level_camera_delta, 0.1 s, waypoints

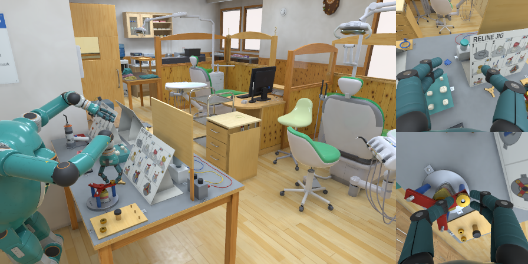R -439 702 1200, 2 100 0, 99 -2 13, 29, tips 0 -24 145, 12 22 147, -12 23 146. L -519 487 1554, 80 57 18, 25 -5 -97, 73, tips 0 46 145, 12 -45 147, -12 -44 147. Base. Camera 801, 0 35 94, 100 1 0

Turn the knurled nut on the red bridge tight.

R500499499499443499501t500499500i500500500m500500500 L500501500500500500501t500501500i500499500m500500500 B500500500
